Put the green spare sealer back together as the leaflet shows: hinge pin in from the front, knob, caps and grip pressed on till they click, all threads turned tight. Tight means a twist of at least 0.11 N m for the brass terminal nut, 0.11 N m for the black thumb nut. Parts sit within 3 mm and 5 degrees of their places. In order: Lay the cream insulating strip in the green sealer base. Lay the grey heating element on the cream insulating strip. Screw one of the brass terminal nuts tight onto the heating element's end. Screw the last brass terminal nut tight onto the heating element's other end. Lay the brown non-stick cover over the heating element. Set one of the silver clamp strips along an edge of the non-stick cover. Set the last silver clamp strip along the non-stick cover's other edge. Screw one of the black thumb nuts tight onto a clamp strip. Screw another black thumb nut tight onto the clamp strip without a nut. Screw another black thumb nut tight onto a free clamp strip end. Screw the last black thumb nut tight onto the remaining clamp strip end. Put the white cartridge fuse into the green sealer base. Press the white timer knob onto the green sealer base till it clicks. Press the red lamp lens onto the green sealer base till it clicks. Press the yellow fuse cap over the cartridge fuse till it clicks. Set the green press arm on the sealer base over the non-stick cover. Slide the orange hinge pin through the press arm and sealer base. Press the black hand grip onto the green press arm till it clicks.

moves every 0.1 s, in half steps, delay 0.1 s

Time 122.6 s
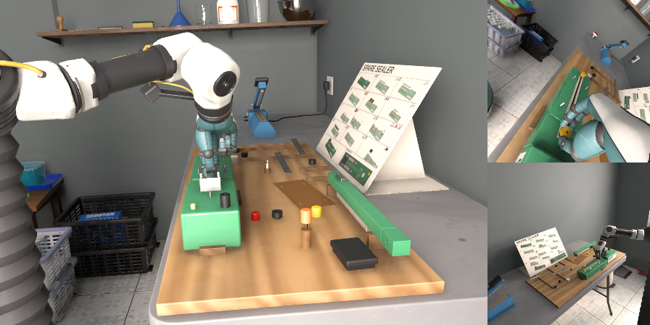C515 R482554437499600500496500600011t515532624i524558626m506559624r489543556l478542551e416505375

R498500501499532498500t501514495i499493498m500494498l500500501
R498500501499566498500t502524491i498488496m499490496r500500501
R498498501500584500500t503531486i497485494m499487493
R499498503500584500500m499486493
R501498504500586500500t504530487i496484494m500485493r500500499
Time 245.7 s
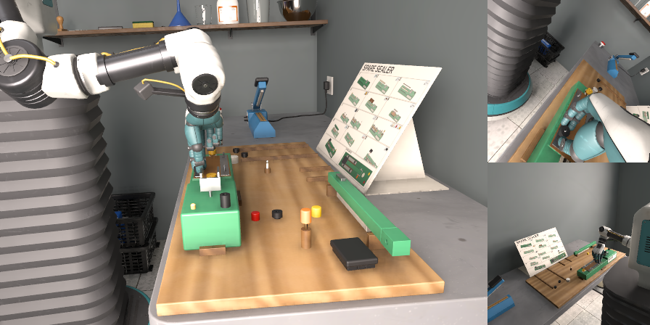C515 R475553449500600501483499599016t515531624i524562625m506562625r490540566l479539559e404503433

R496496501t500498500m500496500
R497498502500502500500m500494500
R498498501498530501500t501510498i499496499m500496498r500500499
R497498499498570501500t502522493i499490497m500492495r500500497l500500498
R496498498500596500500t503532487i498485495m499488492l501500497
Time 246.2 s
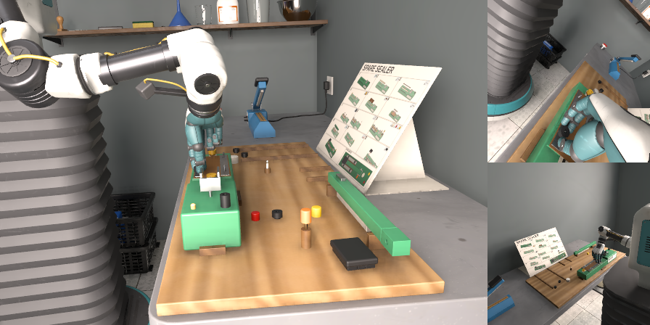C515 R475553449500600500488500599014t515530624i524562625m506556626r490540566l479539559e403503433

R494496502502602499500t504531486i498485494m499485491r500500497
R495496503500596500500t506529487r500500497l501501498
R496496505500590500500t509527488i497485494m500486493r500500497l501501498
R497494507499588498500r500500497l500500498
R497494507499586498500t511527488r500500497l500500498
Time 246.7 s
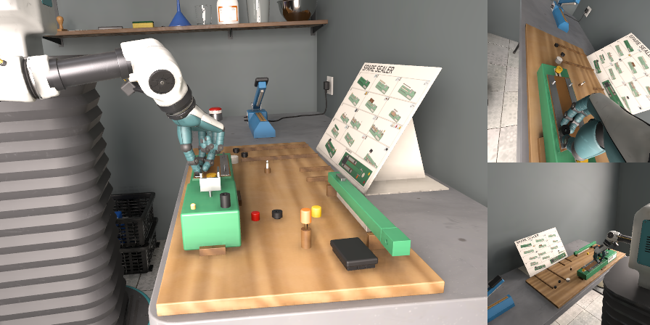C515 R475554448499600500564501577006t510536623i525560625m507556624r490540561l479540555e382502422

R496496508502590499500
R496494508502596499500t512528488r500501498l500501498
R496494508499602498500
R498494508499608498500t513528487m496485491r500501498l500501498
R498496508500614500500
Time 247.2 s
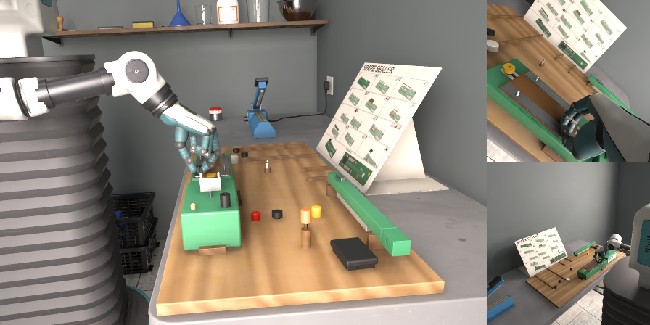C515 R475554448500600500600500507006t510536623i525559624m509557625r490540558l479541552e371513437

R500496507500622500500t515529487m498486492r499501499l500501499
R503494505498626501500i495484493m503496499
R503498501500466500500t517526487i495482492m503501502r499502499
Ri495483493m501499501
Rt508525488i495486495m500498499
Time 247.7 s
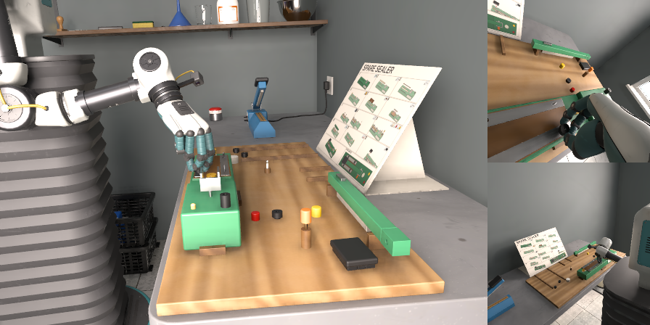C515 R474554448499600501576502435000t510539622i526561625m505547620r490542556l478542551e376521462

hold
Rt502526488i495483494
Rt502516494i498489497
Rt501503499i500498499m500500501
R506496505t501498500i501502500m500502501
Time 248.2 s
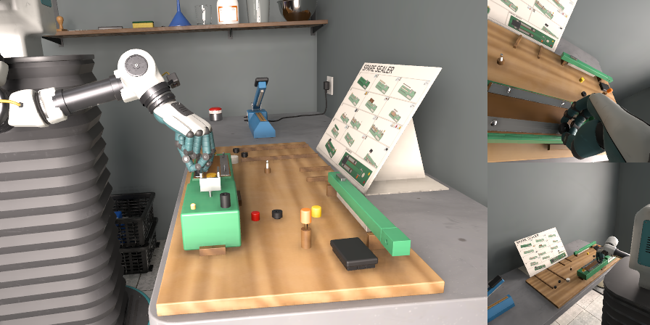C515 R473554448499600501593501463001t513539623i525564626m505546620r490543556l478542551e372519452

Rt501497500i500504500m500505501
R506494505t501492500i500508500m500514502r500499501l500499501
Rt501490501i499507500m501520504r501497503l500500503
Rt501491501i498501500m501525506r500498506l501498505
Rt501496501i498497500m502526507r500499504l500499503
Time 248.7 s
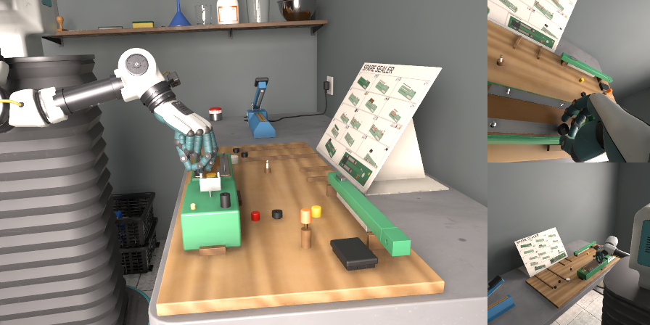C515 R474553448499600501593501463015t514531623i526571625m505551618r490541557l478541552e372519451

R502498503i499496500m501509503r500500503l501498505
Rm500498501r500500502
Rm500493500r500500502l501499503
Rt500501500i500498500m500497500r500500504l500500502
R503496505497496499500t500502500i499498500
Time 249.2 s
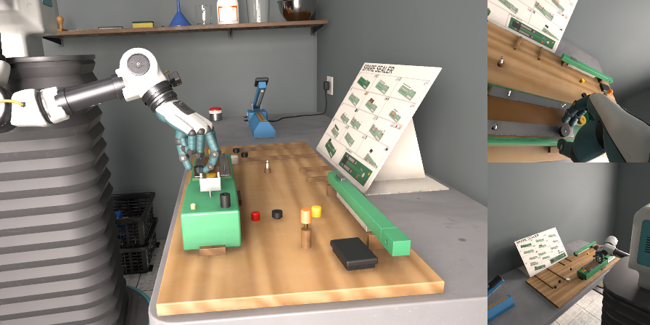C515 R474553448499600501593501464027t515527624i524568626m506570625r490540563l479539558e372519452

R508498509497494499500t501508499i499496499m500498499r500500501l500500499
R507498507497492499500t500504500i500494500m500495500r500500501l501500500
R503498505t500503500
R501498502500496500500t500498500i500496500m500496500l500500501
Rt500498500i500495500m500495500
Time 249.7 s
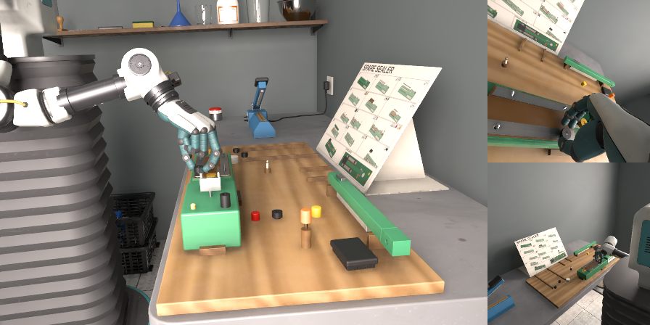C515 R475553449500600499595500468018t515530624i524562626m506565625r490540566l479539559e373519453

Ri500495500m500495500
Ri500495500m500495500
Ri500494500m500495500
R498498501500508500500i500494500m500497500
R498498501500530500500t501510498i499496498m500496498r500500499
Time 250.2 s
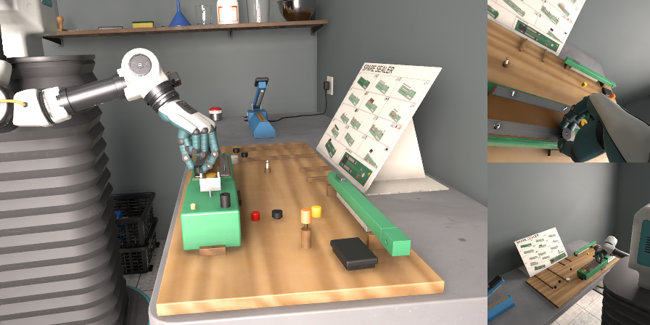C515 R475553449500600500595500468014t515528624i524555626m506559626r490540566l478539560e373519452

R498498504500548500500t502522493i497491495m499491495r500500497l501500497
R498498504498556501500t504532487i496487492m499486491
R499496503498556501500t504528489m499485492r500500497
R498496501497558499500t506528489i497487494m499482491r500500497l501501497
R498496501499558498500t507529489m497481491r500500497
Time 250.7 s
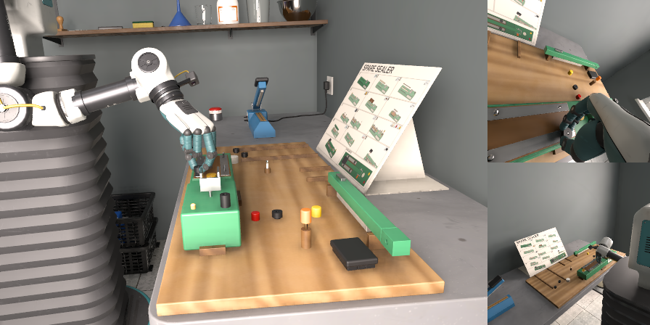C515 R476553449500600500577500436009t512532623i523552624m508560625r490540563l479539557e378521464

R498496501500558500500t509529488m496480490r500500497
R498496501500558500500t511529488i497489495r500500497l500500498
R498496501500556500500t512525490i497491496m503484492l500500498
R501494502500556500500t509528488i496488494m505487493r500501497l500500498
R500494500498556501500i496488495l500501498
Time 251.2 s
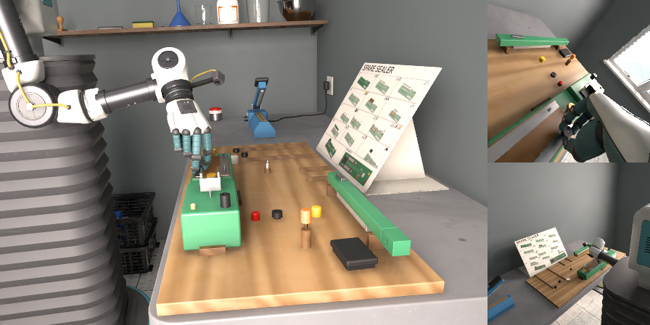C515 R475553450500600500536500407004t509535623i525551624m500557625r490540559l479540553e387520474

R500496500498548501500t509528488i496487494m504482491
R500496500500528500500t510527489i496489496m502479490r499501499
hold
Rt511526489i497496498r499502499l500501499
Ri497494497m503478489
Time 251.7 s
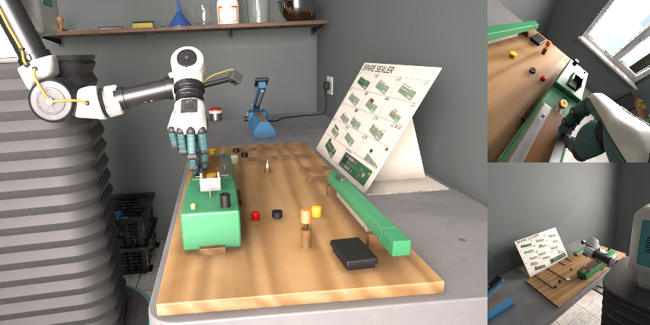C515 R475553450500600499504499400001t508537622i523546623m502560626r490541557l479541552e395518477

Rt510522491i498495497m505481490
Rt504510497i499498499m503492497r500499500
R499494498t500499500i500501500m496498499l500499501
Rt500497500i500503500m493499498
R499494498t500495500i501505500m496502499
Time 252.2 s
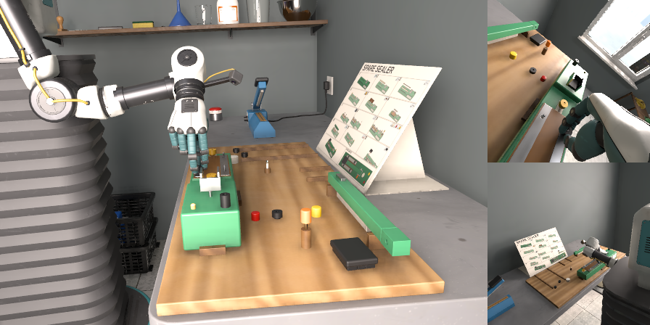C515 R476553450500600500504500400003t507536622i523547623m503563627r490541556l478542551e395518477

R497494499t504490501i502515502m500508499r500499502l500500501
R496492501t506490502i502520502m503508499r500499506l501497503
Rt506495502i500524502m505503499r500499505l501498505
Rt504499501i499515501l501499503
Ri499503501m503498500r500501504l501500502
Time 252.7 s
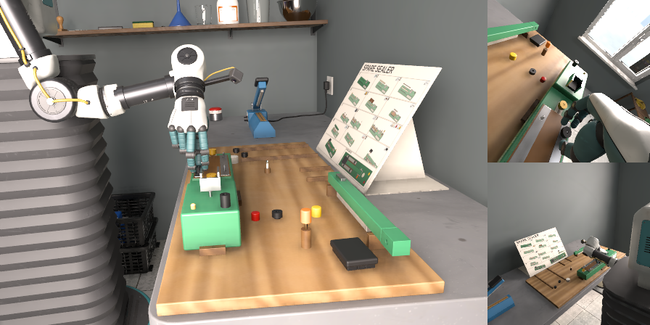C515 R475552449500600500505500400027t512525624i525566624m502570625r490540561l478539554e395518477

R499498503500500500500i500496501m502499500l501500502
Rt501500500m502499500r500501503l500500502
R498496501500482500500t501501500i500499500m501500500r500500502l500500503
R498498501500438500500t501507499i499499499m501497499
R497498499500400500500t501501500i500498500m500499500
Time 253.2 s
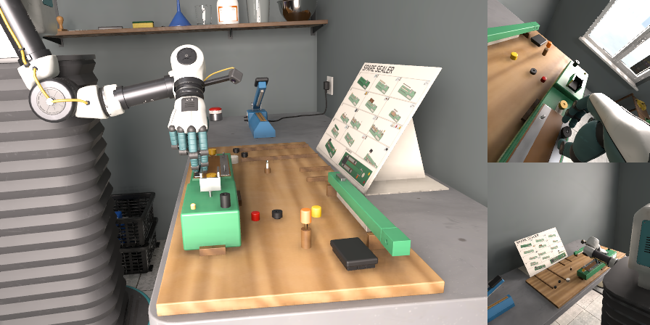C515 R476552449500600500509500400026t515526624i524568626m506567625r490541565l479539558e394519477

R496498501500382500500t501505499i500495499m500497499r500500499l500501499
R497496499500376500500t500498500i500499500m500500501r500500501l500500501
R498496501502376499500
R501496502502380499500t499497501r500500501l500500501
R499496503502382499500
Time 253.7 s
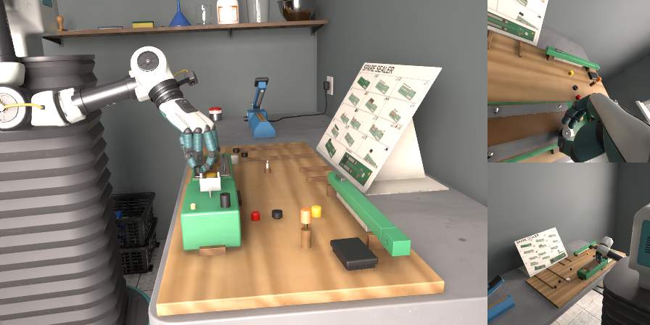C515 R475553449499600499587501450022t516529624i523565625m506566625r490540566l478539560e376520459

R499496503502388499500
R499494503502396499500
R499494503502404499500
R501496502503410501500l501500500
R501496502503414501500
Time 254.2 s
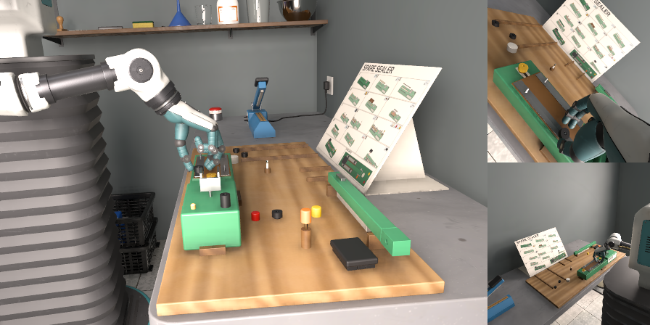C515 R475553449500600498591501541024t515527625i523566625m506566626r490541566l478539560e375508428

R501496502503414501500
R501496502503414501500t500501500
R503498501503410501500
R501500502500404500500t500506500i500496501m500494500
R501500502500398500500
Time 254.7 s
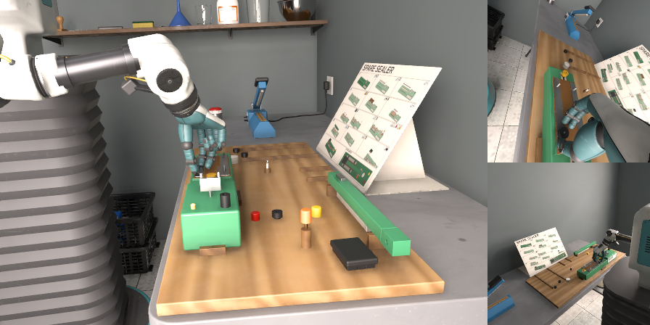C515 R475553449500600499539501592023t515527625i523566625m506566626r490541566l479539560e390502424

R499496503501410502500t500506500i500495500m500494500
R499494503501446502500t500501499i500493499m500494499
Ri500493499m500494499
Ri500498499m500494499
Rt499501500m500495500
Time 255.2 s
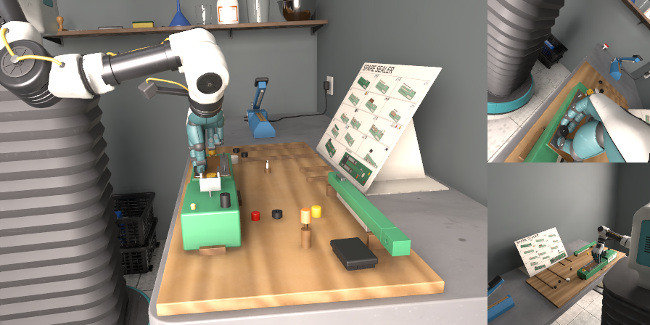C515 R476553449500600500481500598014t516530625i524561626m506557625r490541566l479539560e405503435

Rm500496500
Rt500510497i499493498m500497498r500500499l500500499
R498498501500516500500t502519494i498488497m499493496r500500497l500500497
R497498499500554500500t502524491i498486496m499491494
R497496499500586500500t503524491i498486495m499490494r500500497
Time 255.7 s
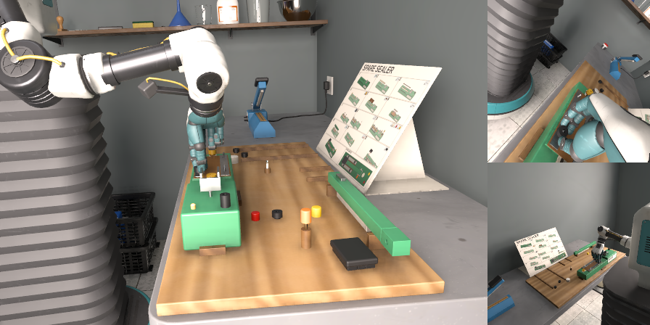C515 R476553449500600500485500599010t515531624i524560625m506553625r490541565l479539559e404503434

R497496502500600500500t504525490i497484494r500500497l501501497
R496496505500598500500t506527489i496483493m499492496
R496496505500592500500t508528488i496483493m499491495r500500497
R496496505501588497500t511528487m499490494r500500497l500500498
R496496505499588498500t514527488i496485494m500489494l500500498
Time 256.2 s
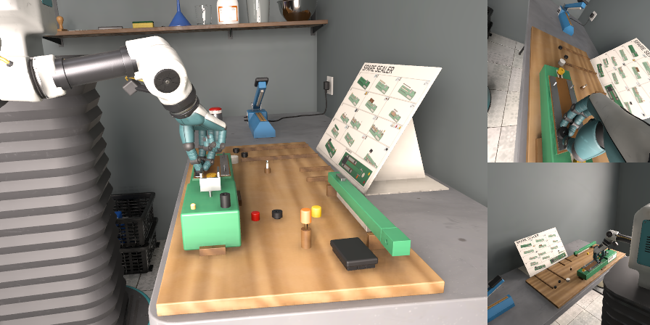C515 R476553449499600499559501581004t508535623i525557625m505552624r490540561l479540555e385502423

R496496505500580500500t516526489m499487493r500501497l500500498
R496494508502560499500t512526489i495484494m499488494l500501498
R492494510500544500500
R492494510500536500500t512526489i496484494m497487494r500501498
R494496509500534500500
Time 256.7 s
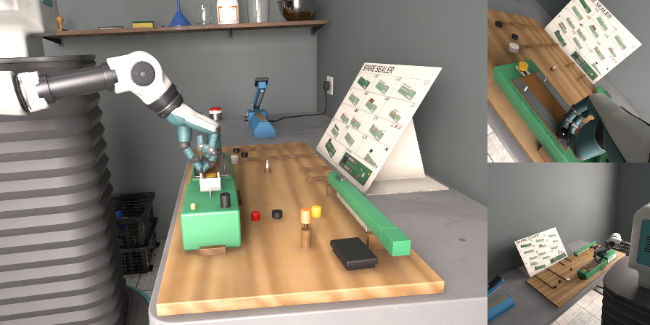C515 R476553448500600500594500534000t505543620i524555625m506549623r490541557l479541552e374508429

R495500506500536500500t512517492i496485493m500486492l500501499
R492500506501546502500t512518492i496485493m500485492r499501499
R493500505501572502500
R493500505499598503500
R497496502500482500500m499482490
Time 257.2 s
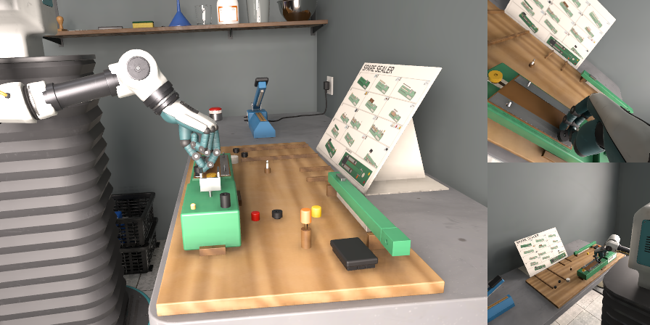C515 R476553449501600500600499495000t505550618i523552625m505553626r490543556l478542551e372515442

Ri497486494m499480489
hold
Rt512516492
hold
Rt511515493i495489495
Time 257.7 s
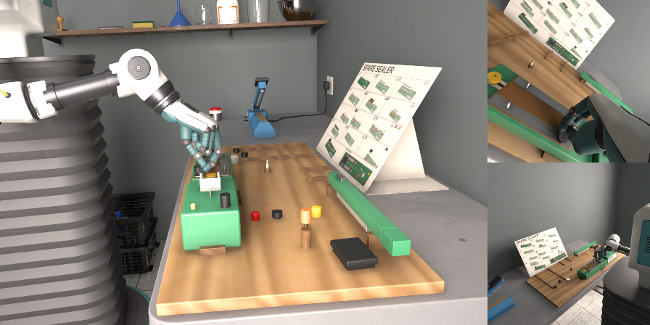C515 R477553449501600500600499502000t507551618i525549624m506555628r490543556l478542551e373514439

R494498502t509506498i497496498m499488492r500499502l501499502
R493498500t507488504i500510501m500504498r500499503l501499503
Rt505477506i500519502m501514500r500499506l501498508
R496498501t505476506i501520502m501512499r500499505l500498505
R495498503t505473507i500514501m500507499l500499503
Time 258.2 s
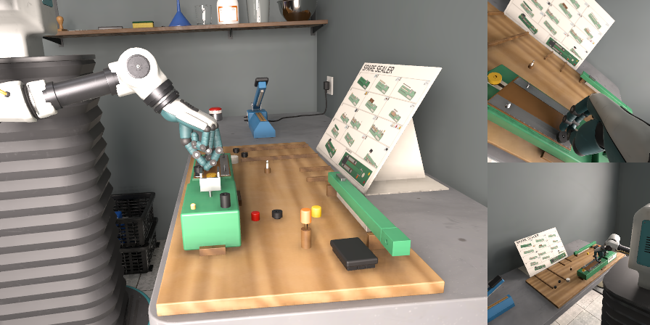C515 R476552449501600500600499502000t509551618i524551624m506558627r490542558l479541553e372514439

Rt505476504i500505500m500502498r500500502l500500502
Rt505477504r500500502
Rt506475504i500499500
Rt505480503r500500502
Rt499503500r500500502l501499501
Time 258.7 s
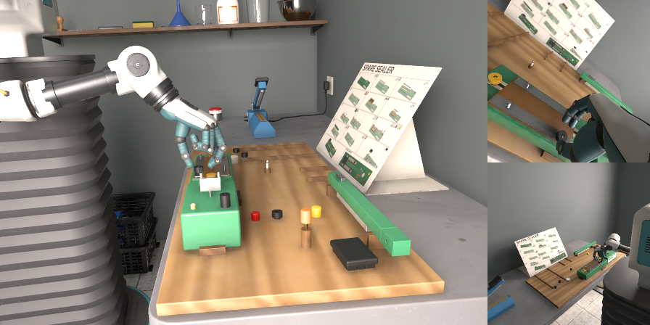C515 R476552449500600500600500502033t517520625i524568625m506567625r490541564l478540559e372514438

Rt497511499
Rr500499501
Rt498507499
R502496503
hold
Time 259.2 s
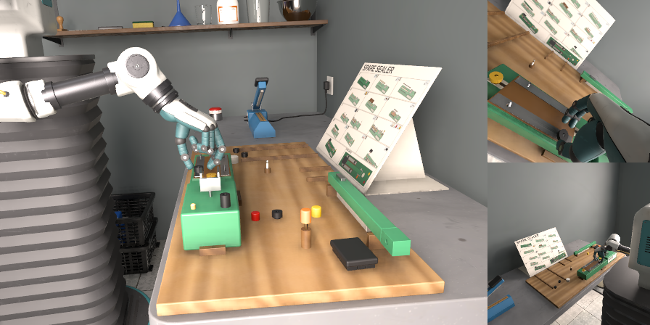C515 R476552449500600500600500502027t515525625i524567625m506567625r490540566l479539560e372514439

hold
R498498501t501500500i500499500m500499500
R494504502t500504500i500498500
R488508501498500501500t501508498i499496499m500497499r500501498l500501498
R488506501t501510498i499495499m500496499l500500498
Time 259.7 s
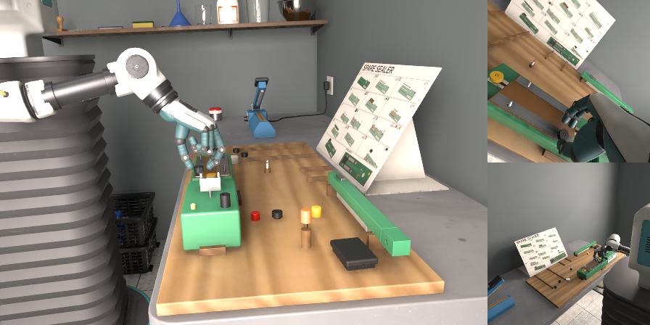C515 R475553449500600500600500502024t515527624i524566625m506567625r490540566l479539560e372514439

R494502502498502501500t501509498i499495499m500495499r500500497l500500497
Rt500507498r500500497l500500498
Rt500507498i500496499m500497499
Rt501509498i500494499m500496499r500501498l500501498
Rt501510498
Rt501511497i499493498m499495499r500501498l501501498
R501498502500512500500t502513496i499492498m499494498r500501498
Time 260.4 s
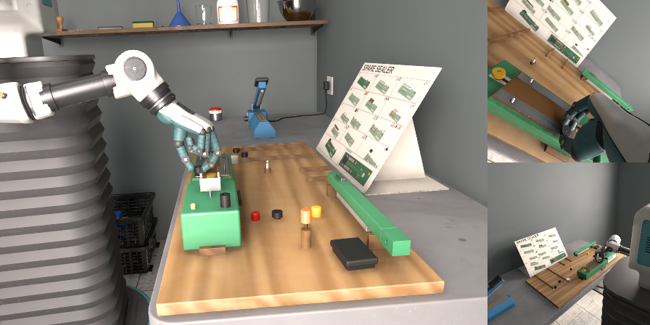C515 R474553449500600499600500502012t515534623i524562625m506561624r490541561l478540555e371514439

R501498502500534500500t502515495i498491497m499493498r500501498l500501498
R501498502500550500500t502516494r500501498
R502498503500556500500t503518494i498490497m500493498
R501498502500556500500t505519494m500492497
R501498502498558501500t507520493m500491496
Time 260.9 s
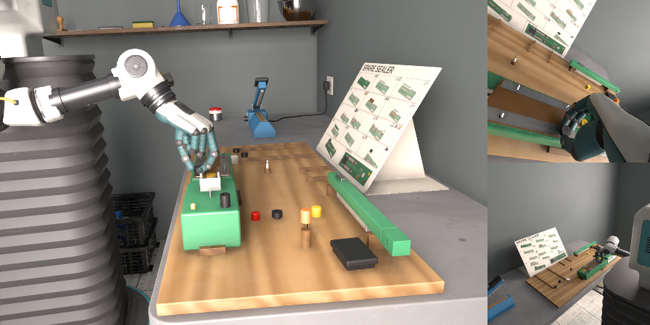C515 R474553449500600500597500477011t513534623i524561625m506560625r490542558l478541553e372518450

R501498502498550501500t508521492i498491497
R501498502498536501500t508522491i498490496m500490495
R500498500500524500500t509523491m500489495
R500498500500520500500t509524490i497490496r500500499l500500499
R500498500497518499500t510525490i497490496m499488494
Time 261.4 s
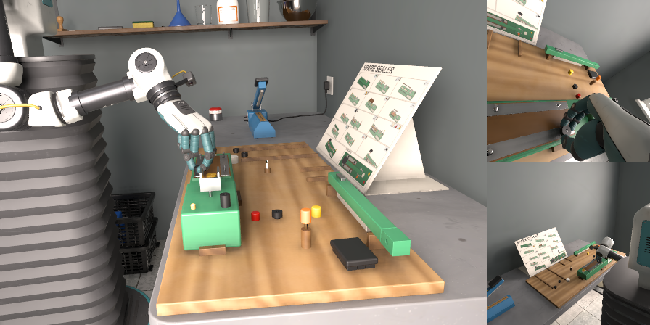C515 R474553449500600500580500439009t512535623i524558624m506561625r490542558l478541553e376521462

R500498500498520501500t510526489i497489496m499487494
R499498503500500500500t511527488
Rt512528487i497488495m500486493r500501499
hold
hold
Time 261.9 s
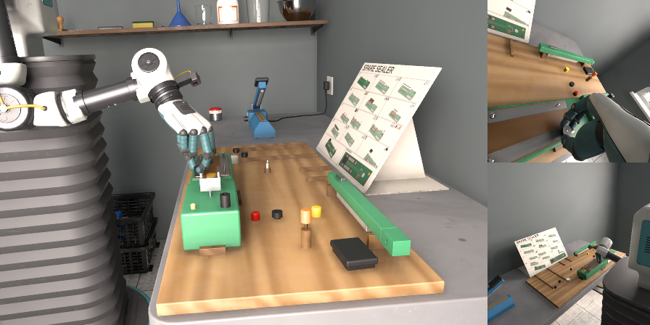C515 R474553449500600500576500434009t512536623i524558624m506561625r490542557l478541552e377521464

hold
R501496502t511526488i497488495m498486493l500501499
R500494500t505512496i499495498m499494497
R500494500t500499500i500501500m501500500l500500501
R500494500t500497500i500503500m501503500l500499501
R500492500t500496500i500505500m501504500
Rt502494500i500507500m500506500r500499502l501499502
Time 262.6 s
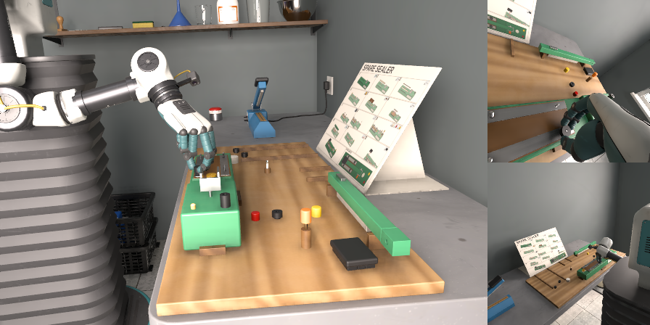C515 R474553449500600500576500435014t512533623i524561625m507563625r490543556l478541552e377521464

Rt503493500i500507500m500504500r500498506l501498503
Rt502496501i500504501r500499505l501499502
Rm499500500r500499502l501498503
Rt501500501r500500502l501499503
hold
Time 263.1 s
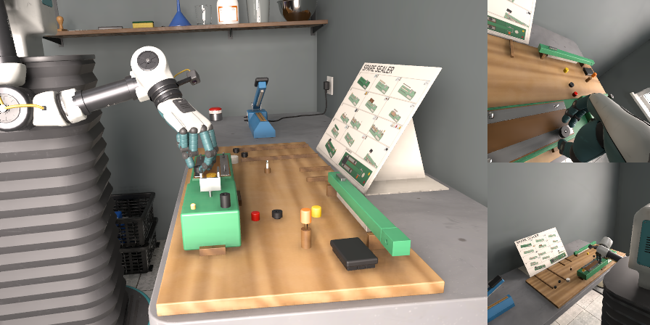C515 R474553449500600500576500434026t514526624i524568625m507568625r490541561l479539556e377521464

Rr499500503
Rl500500502
Rr500500502
R497498502
Rr500499501l500501501
Rr500499501
